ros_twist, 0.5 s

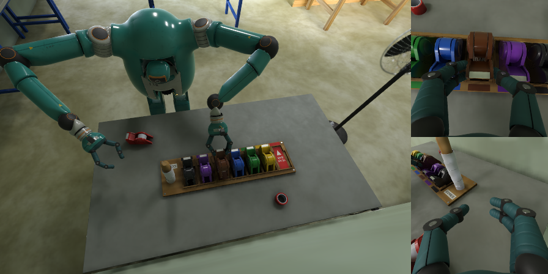R 541 -226 134, 62 61 -49, 70 -71 0, 37, tips 0 -28 145, 12 26 147, -12 26 147. L 550 228 81, 68 1 -73, 2 -100 0, 38, tips 0 28 145, 12 -27 146, -12 -27 146. Base. Camera 909 72 879, -49 11 -87, 18 98 3

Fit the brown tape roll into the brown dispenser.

right_twist: {linear: {x: 0.000, y: 0.000, z: 0.000}, angular: {x: 0.00, y: 0.00, z: 0.00}}
right_gripper: {position: 0.037}
right_thumb: {thumb_x: 0.000, thumb_y: 0.000, thumb_z: 0.000}
right_index: {index_x: 0.000, index_y: 0.000, index_z: 0.000}
right_middle: {middle_x: 0.000, middle_y: 0.000, middle_z: 0.000}
left_twist: {linear: {x: 0.003, y: -0.003, z: -0.033}, angular: {x: 0.00, y: 0.00, z: -0.02}}
left_gripper: {position: 0.023}
left_thumb: {thumb_x: 0.000, thumb_y: 0.005, thumb_z: 0.003}
left_index: {index_x: 0.000, index_y: -0.004, index_z: 0.000}
left_middle: {middle_x: 0.000, middle_y: -0.003, middle_z: -0.002}
cmd_vel: {linear: {x: 0.000, y: 0.000}, angular: {z: 0.000}}
